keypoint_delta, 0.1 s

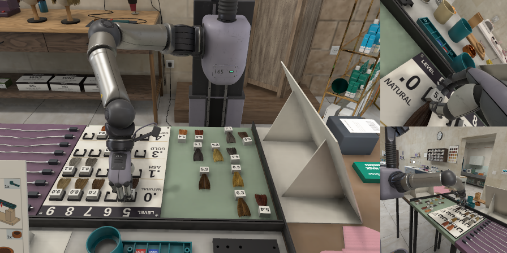R -149 537 467, 1 99 11, -1 11 -99, 19, tips 13 23 104, 19 54 105, 5 54 105, -8 35 50. Base. Camera 1433, 1 58 82, 100 -1 0

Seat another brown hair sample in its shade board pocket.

R500505500500500496501499505t500501500i500499500m500499500r500500500 B500500500
